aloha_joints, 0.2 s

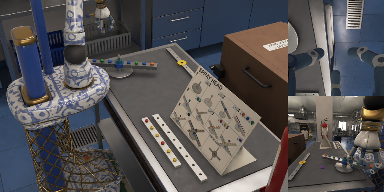R joints -65 22 -14 103 3 55 -7, 336 354 176, 5 -2 -100, 53 85 1, 47, tips 0 -32 146, 28 16 146, -27 15 146. Torso joints 577. Base. Camera -291 -1545 1206, 34 72 -61, 91 -43 0
[-1.138, 0.382, -0.247, 1.793, 0.046, 0.963, -0.128, 0.33, 0.000, -0.032, 0.146, 0.028, 0.016, 0.146, -0.027, 0.015, 0.146, 0.577, 0.000, 0.000, 0.000]

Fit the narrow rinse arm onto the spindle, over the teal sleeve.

[-1.073, 0.379, -0.256, 1.799, 0.052, 0.957, -0.204, 0.43, 0.000, -0.041, 0.146, 0.035, 0.020, 0.146, -0.036, 0.021, 0.146, 0.577, 0.000, 0.000, 0.000]
